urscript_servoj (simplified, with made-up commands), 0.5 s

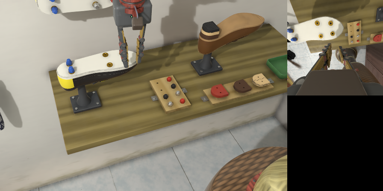R joints -10 7 31 93 1 47 24, 566 102 224, 2 2 -100, -25 -97 -2, 26. Torso joints 245. Camera -60 391 787, 61 -32 -72, -45 -89 1
servoj([-0.1789, 0.1239, 0.5459, 1.6296, 0.0178, 0.8188, 0.4164])
rq_move(204)
set_torso([0.245])

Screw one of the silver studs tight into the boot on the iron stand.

servoj([-0.0216, 0.0943, 0.6501, 1.7510, 0.0112, 0.6313, 0.1831])
